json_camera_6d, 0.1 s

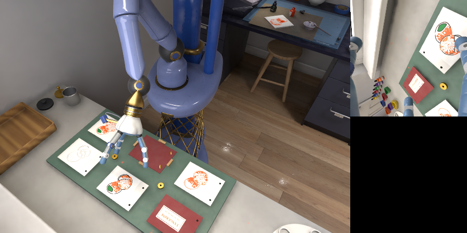R -178 141 878, -24 97 8, 54 6 84, 142, tips 0 -82 147, 71 41 147, -71 41 147. Base. Camera 949, 0 -66 -75
{"arm": {"position": [-0.178, 0.141, 0.878], "rotation": [-0.806, -0.244, 0.539, 0.542, 0.061, 0.838], "gripper": 0.142, "thumb": [0.000, -0.082, 0.147], "index": [0.071, 0.041, 0.147], "middle": [-0.071, 0.041, 0.147]}, "base": [0.000, 0.000, 0.000]}

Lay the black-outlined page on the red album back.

{"arm": {"position": [-0.180, 0.157, 0.888], "rotation": [-0.741, -0.324, 0.588, 0.632, -0.041, 0.774], "gripper": 0.142, "thumb": [0.000, -0.082, 0.147], "index": [0.071, 0.041, 0.147], "middle": [-0.071, 0.041, 0.147]}, "base": [0.000, 0.000, 0.000]}
